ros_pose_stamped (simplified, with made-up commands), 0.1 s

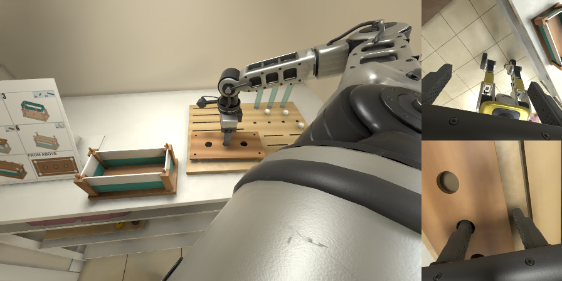R 322 -409 895, 0 0 -100, 67 -74 0, 61. L 365 171 1254, 0 0 -100, 0 -100 0, 110. Base. Head -49 48. Camera 92 -60 1333, 44 -51 -74, -76 -65 0
right_pose: {position: {x: 0.3221, y: -0.4094, z: 0.8945}, orientation: {x: -0.933, y: -0.361, z: 0.002, w: 0.000}}
right_gripper: {position: 0.0607}
left_pose: {position: {x: 0.3654, y: 0.1711, z: 1.2540}, orientation: {x: 1.000, y: 0.001, z: 0.000, w: 0.000}}
left_gripper: {position: 0.1100}
base: {forward: 0.0000, left: 0.0000, turn_left: 0.000}
head: {pan: -0.858, tilt: 0.840}

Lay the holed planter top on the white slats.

right_pose: {position: {x: 0.3222, y: -0.4096, z: 0.8933}, orientation: {x: -0.933, y: -0.361, z: 0.001, w: 0.000}}
left_pose: {position: {x: 0.3654, y: 0.1712, z: 1.2540}, orientation: {x: 1.000, y: 0.001, z: 0.000, w: 0.000}}
